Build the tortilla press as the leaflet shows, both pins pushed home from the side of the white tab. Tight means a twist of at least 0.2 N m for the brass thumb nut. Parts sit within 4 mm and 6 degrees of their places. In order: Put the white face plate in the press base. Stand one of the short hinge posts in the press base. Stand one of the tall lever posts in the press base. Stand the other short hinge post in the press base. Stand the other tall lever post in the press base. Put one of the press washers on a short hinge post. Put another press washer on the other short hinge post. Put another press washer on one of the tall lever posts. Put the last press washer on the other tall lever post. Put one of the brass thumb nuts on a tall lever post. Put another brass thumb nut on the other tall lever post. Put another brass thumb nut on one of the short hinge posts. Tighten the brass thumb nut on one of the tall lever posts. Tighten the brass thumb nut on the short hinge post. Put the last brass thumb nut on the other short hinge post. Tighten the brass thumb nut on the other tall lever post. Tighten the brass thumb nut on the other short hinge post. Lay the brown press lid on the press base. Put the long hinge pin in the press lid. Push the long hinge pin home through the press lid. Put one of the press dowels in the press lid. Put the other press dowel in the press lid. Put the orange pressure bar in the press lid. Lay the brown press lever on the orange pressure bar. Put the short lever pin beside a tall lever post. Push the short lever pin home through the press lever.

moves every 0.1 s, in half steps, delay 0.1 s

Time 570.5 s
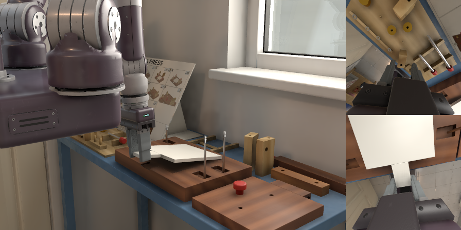C514 R482590482509600500557495418040e473466463 L434586570500600500596500472044e428462550

R496512500516498487500
R496510500513498488500
R498502499509500493500e486518463
R500498500
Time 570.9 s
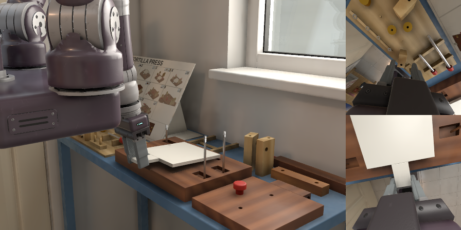C514 R481593482516598509557498418040e469472452 L434586570500600500596500472044e428462550

hold
hold
R501496498503500497500
R500500500504498495500e495508490
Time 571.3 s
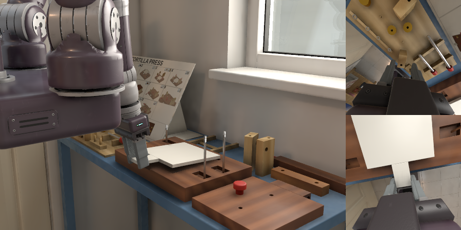C514 R481593482517598509557498418040e469472451 L434586570500600500596500472044e428462550

R500506500507498494500e495510496
R500508500507500494500
R500508500506500496500
R502506501506500496500
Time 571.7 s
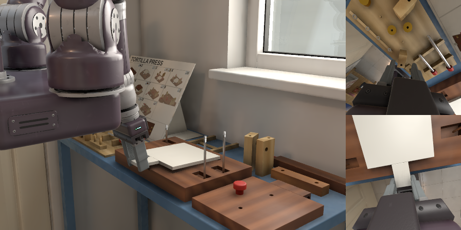C514 R481595483520597513558499419040e468474451 L434586570500600500596500472044e428462550

R500506500504500495500
R500508500
R501508498
R501508498
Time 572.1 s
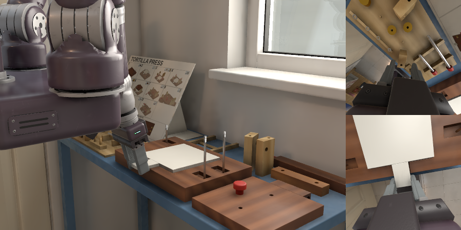C514 R482597483522596515558500418040e467476451 L434586570500600500596500472044e428462550

R500508496
R500506496
R501498498500500500500
R499498497
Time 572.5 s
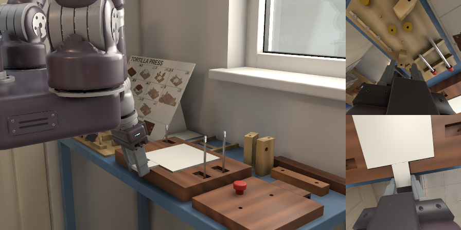C514 R482598483522596516558500418040e467477452 L434586570500600500596500472044e428462550

hold
R500498496
hold
hold
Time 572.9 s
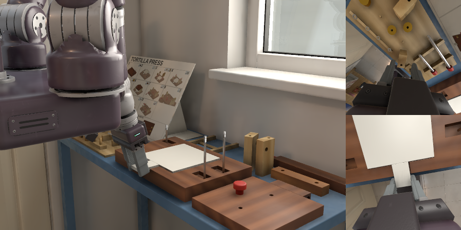C514 R482598483522596516558500418040e467477452 L434586570500600500596500472044e428462550

R500498496499500502500 L497508497500498500500
L495522496500496500500
L494532498502494501500
L496536499
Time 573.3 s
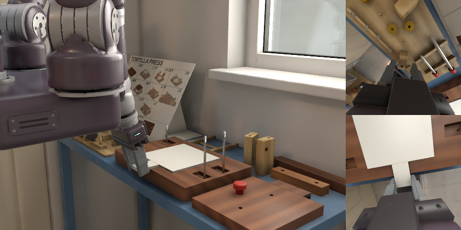C514 R482598483521596515558500419040e468476452 L433590570500600500597500475044e428466552

R501500498 L497534497500498500500
L499526497
hold
L501502498
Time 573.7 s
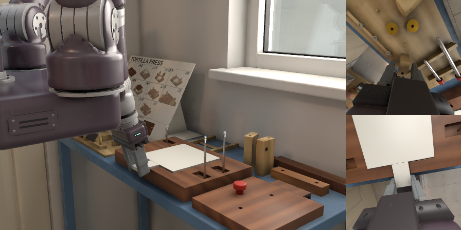C514 R482598483521596515558500418040e468477452 L433596570500600500597500476044e428471555

hold
hold
L501496498500500500460
L501496498500500500460
L499498497502500501473
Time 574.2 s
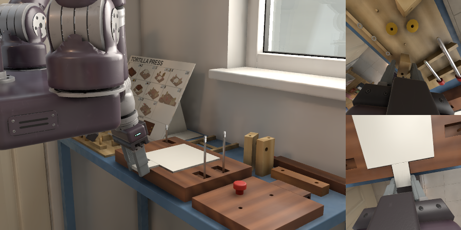C514 R482598483521596515558500418040e468477452 L433596570500600500597500476023e428471555

hold
L501498498500500500500
hold
hold
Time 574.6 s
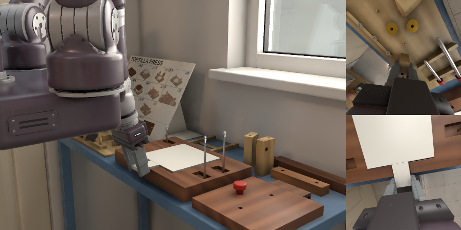C514 R482598483521596515558500418040e468477452 L433596570500600500597500476023e429471555

L499498497
hold
hold
hold
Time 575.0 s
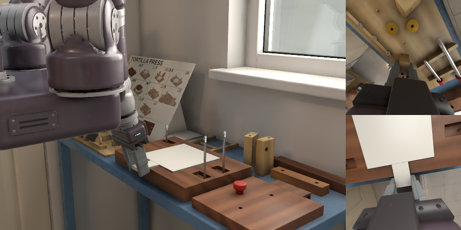C514 R482598483521596515558500418040e468477452 L433596570500600500597500475023e428471555

R499500497499500502512 L501484498
R499498497 L501468498
R498484495 L501448498
R498470495 L501430498
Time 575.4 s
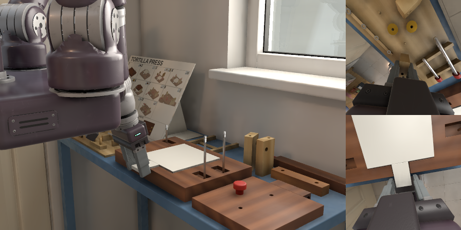C514 R481596483521597515558500418052e468475452 L433590570500600501597500475023e428466552

R508462497499498502500 L507408494500506500500
R528460504497494501500 L518398487500520500500
R563466515494490504500 L551422472497550501500
R589474525493488506497 L581454460497578501500
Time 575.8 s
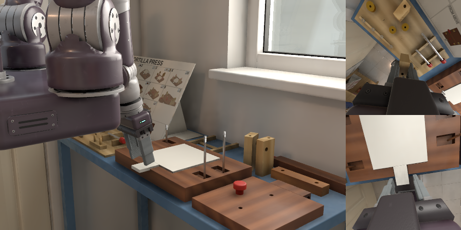C514 R488588484518597514562500421052e473467455 L438571567500600501591500458023e428451540

R593480527493488506500 L586478460499580502500
R581482524494490504500 L574492464498568499500
R575480522497492503500 L566496467499562497500
R550486515497494501500 L543496476499544497500
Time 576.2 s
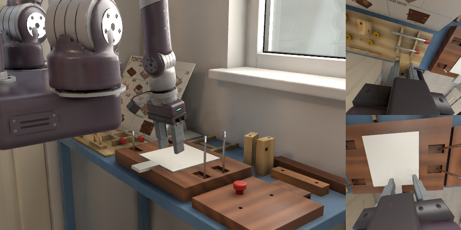C514 R507584490512599511568500427049e491461466 L455568560499600501555501417023e438449533

R520494503 L516498487
Re497504492 Le504502501
L497498497500502500500
R498498499e494506489 Le504500501
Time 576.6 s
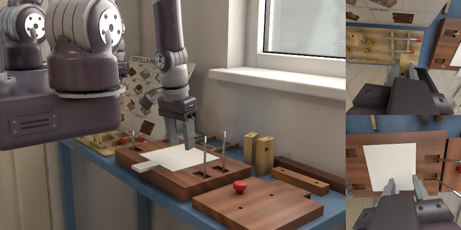C514 R509583491512599510569499427049e492461466 L457568558500600501548500412023e439449533

L501498498500500500500
R503500499
R508498501 L506498496500506500500
R543488510497494501500 L538498480500536500500
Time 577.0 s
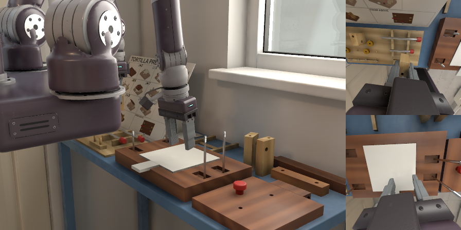C514 R510583491512599510569499427049e492461466 L458568558500600500546500411023e439449533

R582478521496490505497e563490515 L572496463500568500500
R610478527493486508500 L594496455500588500500
R625470537492484510500 L601496449500596500500
R621470535493482508500 L605496444501602498500
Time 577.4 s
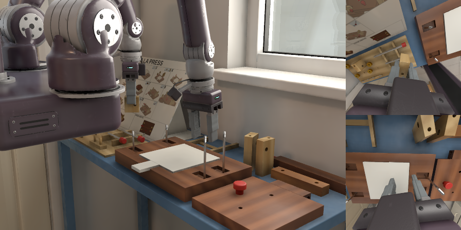C514 R531578497506600506575500434046e506462466 L476568550499600501487501401023e450450526

R620470533493482506500 L604494446499602497500
R611474529493486506500 L596496451498594499500
R597482526492488503500 L583500457499580497500
R568500517495490502500 L557510468499556497500
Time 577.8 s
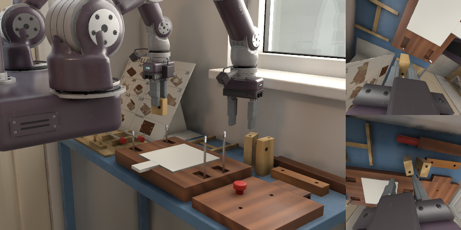C514 R556573504499600500583501444046e517473466 L498568539500600501426501433023e461454519

R529520507 L527520487499528497500
R508520501 L508516497
R498508499
L496500499500500500500
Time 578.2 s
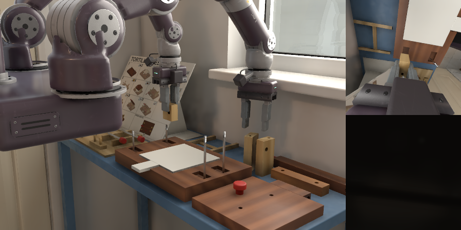C514 R560576505499600500584501445046e520478467 L501571537501600501418501443023e464457519

hold
hold
hold
hold
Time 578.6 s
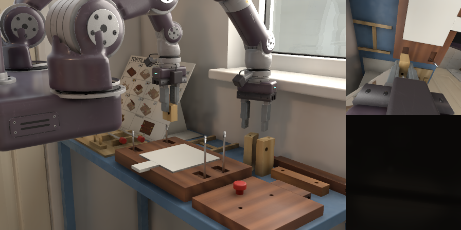C514 R560576505499600500584501445046e520478467 L501571537501600501418501443023e464458519

R498498499
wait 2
R498498499 L495506496
L492512493
L494514493500498500500
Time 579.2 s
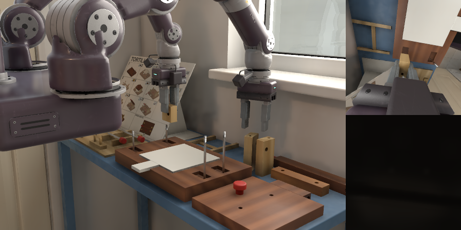C514 R560576506499600500584501445046e520478467 L501573537501600501418501443023e465458519

L496514494
L495512496
L496508499
L498506499
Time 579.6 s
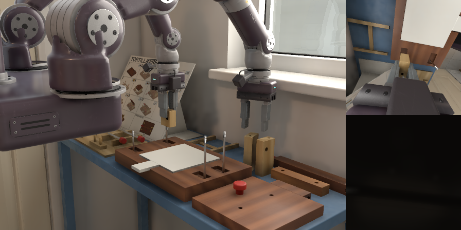C514 R560576506499600500584501445046e520478467 L500575536501600500419501442023e466460519

L498506499
L498502499
L498500499
hold
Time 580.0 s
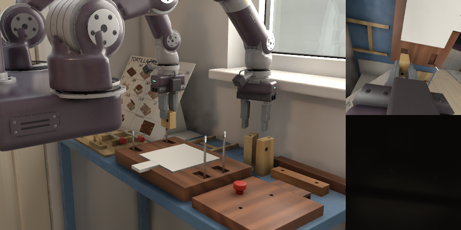C514 R560576506499600500584501445046e520478467 L500577536501600501419501442023e466461520

hold
L498508499
L498520499
L498534499
L498542499
